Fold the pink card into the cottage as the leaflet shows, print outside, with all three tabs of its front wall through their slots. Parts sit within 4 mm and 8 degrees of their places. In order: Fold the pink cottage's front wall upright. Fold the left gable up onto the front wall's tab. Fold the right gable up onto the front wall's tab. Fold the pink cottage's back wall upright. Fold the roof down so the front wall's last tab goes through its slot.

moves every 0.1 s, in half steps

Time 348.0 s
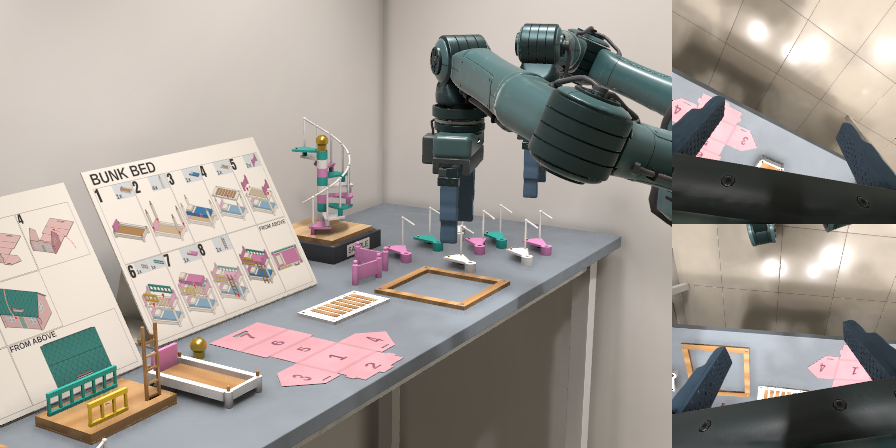C514 R578592671500600501473501404110e606548740 L541591601501600500473500404110e564548531

hold
B504502498
B515507493
B529513486
B542518480
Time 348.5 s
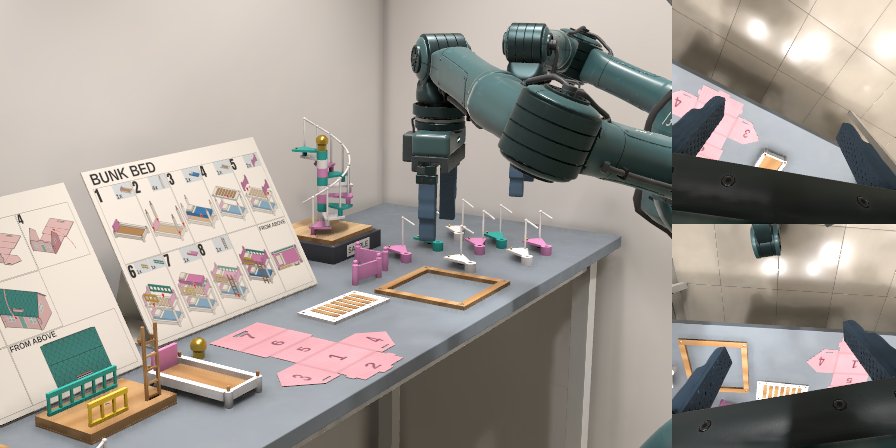C514 R571592672500600501471501404110e602548740 L532591603500600500470500405110e556548531

B550522476
B553523475
B551522476
B543519479
B532514484
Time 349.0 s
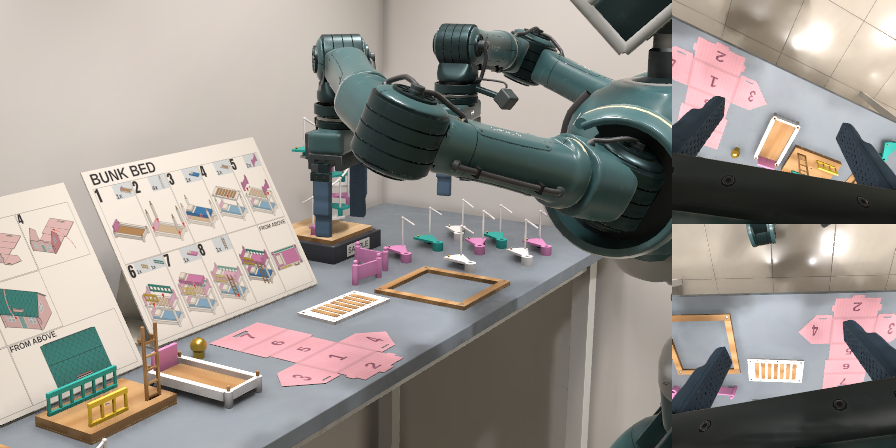C514 R546592676500600501463501407110e584548741 L502591610501600499462500407110e520548537

B518508491
hold
hold
hold
hold
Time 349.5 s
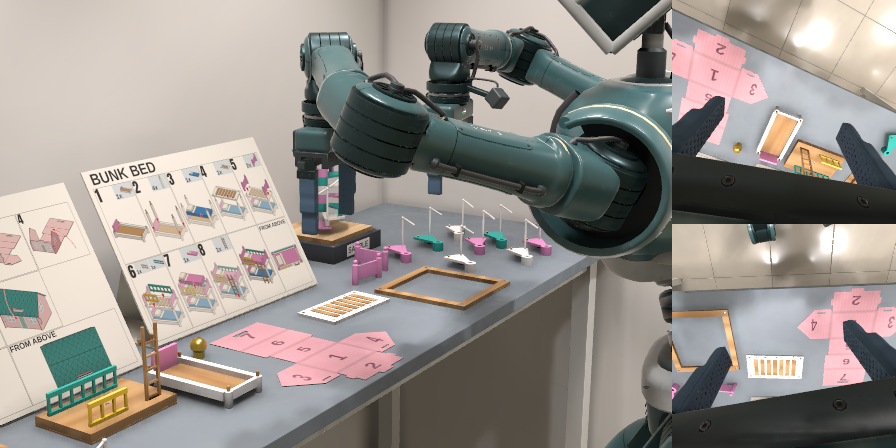C514 R545592676500600501462501408110e581548741 L499591611501600499461500408110e513548538

hold
hold
hold
R495506491497510499460 L498506513501492496460
R489516478497522499460 L494514527503482491460
R483526468495536497460 L493522542506472486460
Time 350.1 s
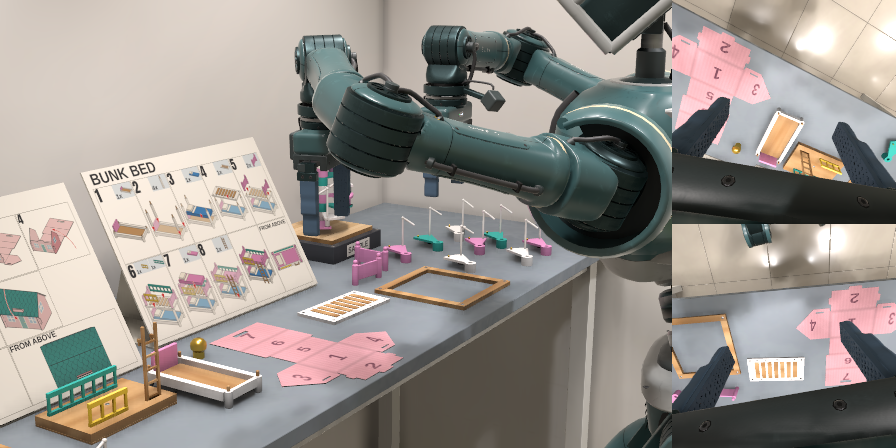C514 R544593674501600500455500411100e579548740 L499592613504600501467502406097e512548540

R480534458492546496460 L492528553507466481467
R480540458492552496460 L492534559506462479500
R478542459492552496460 L492538559506462479500
R481544462491552497460 L492542555506462479500
R482546464491552497460e481512485 L494544552508462479500
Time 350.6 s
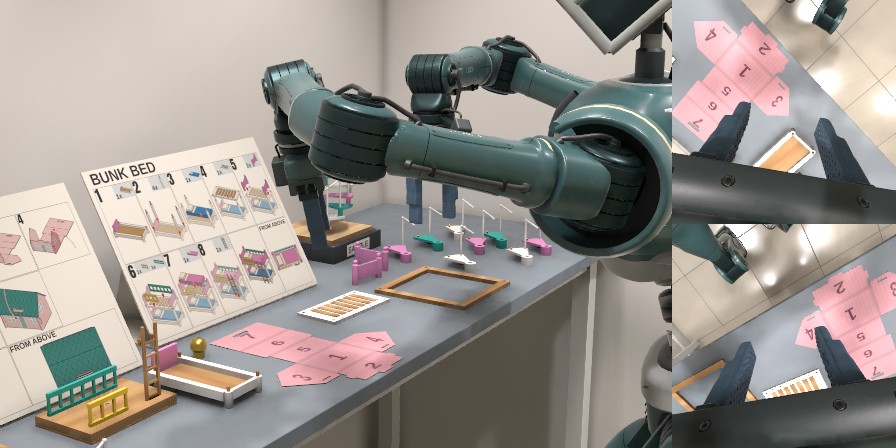C514 R538604663502600492420497440055e571552735 L497602628521597510501510400064e507552551

R483550466492550496460 L497546551508462480500
R481550468492550496460 L498548547507462481500
R485552471491552497463 L499552544506462479500e492526515
R485552473491552497500 L499554542508462479500
R486554475492552496500 L500554540508462480500
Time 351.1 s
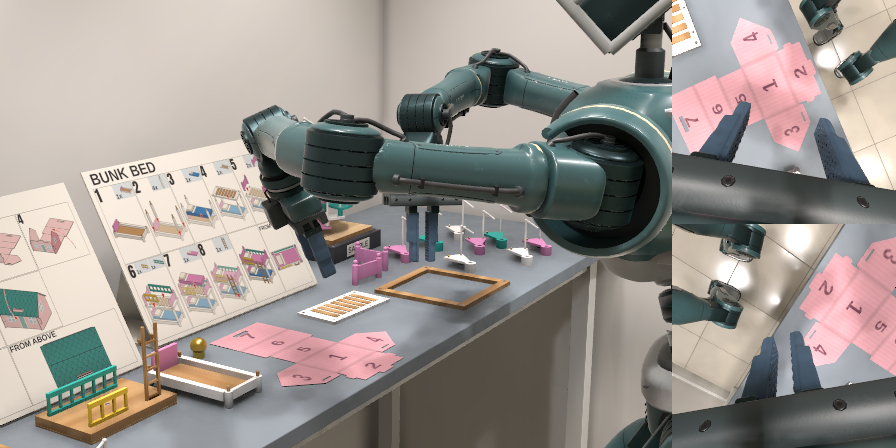C514 R534617655500599483401498484010e567557732 L496615641533591525538511408064e504560557

R484554476493552498500 L501556537508460480500
R486556477493550498500 L505558534506460479500
R488556481492550496500 L503558530506462479500
R488556483491552497500 L505560528508462480500
R488556483491550497500 L506560525508462480500
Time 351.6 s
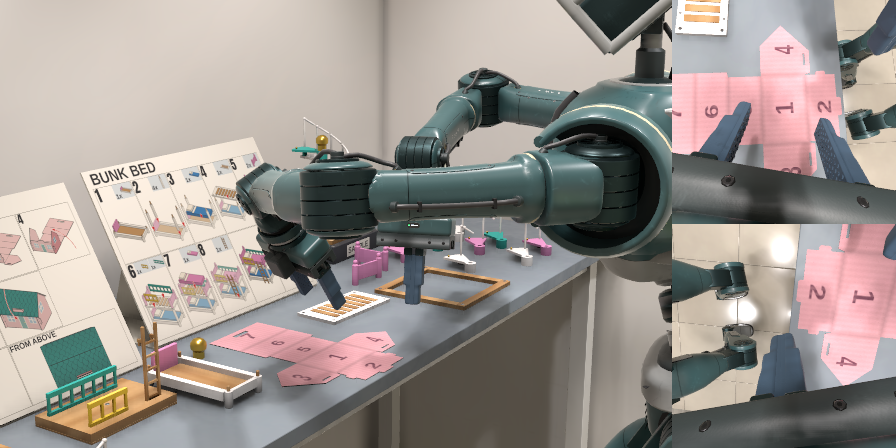C514 R530632649494597478405502531000e563565729 L497631650537582543570506429064e503571557

R489552487493546498500e491526490 L507556521507466481500
R490546488495538497500e491518490 L504550518504472486500
R493536492497522499500e493518492 L504538511502484493500e502518499
R496522495e496516495 L504524505501494497500e499508504
R499508498e500508500 L501508504
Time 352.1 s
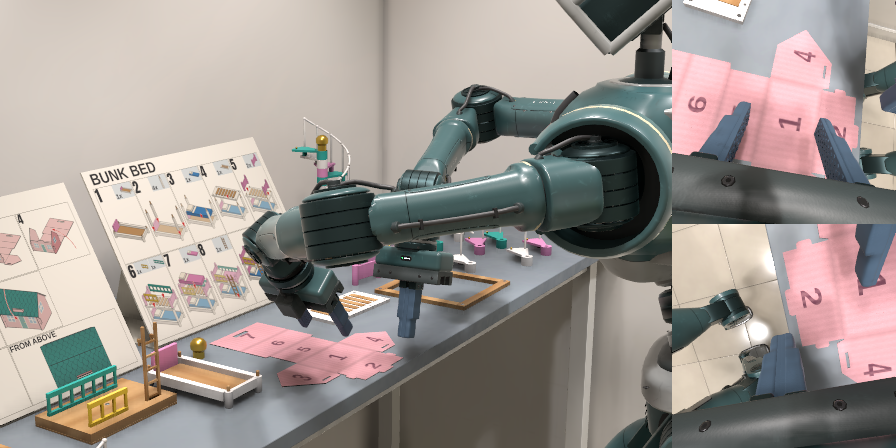C514 R528643646490597476417505555000e561571727 L498642654535577553583500445064e504578557

R500504500500500500500 L500504500
L500502500
hold
R502502499 L500502500
R501516497 L498520501
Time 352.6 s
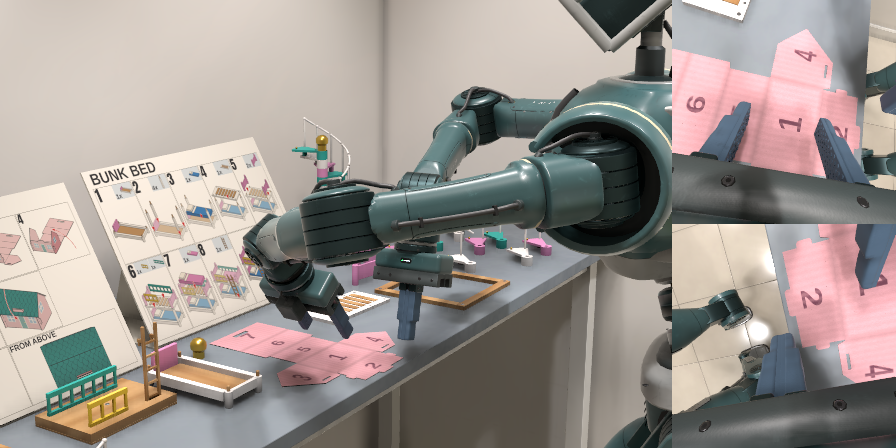C514 R528644646490597476417505555000e561572727 L499643654535577553583500445064e504578557

R501534496498500501500 L494538502
R501540496 L496542501
R502534499 L498536501
R500524500 L500526500
R500516500 L500518500
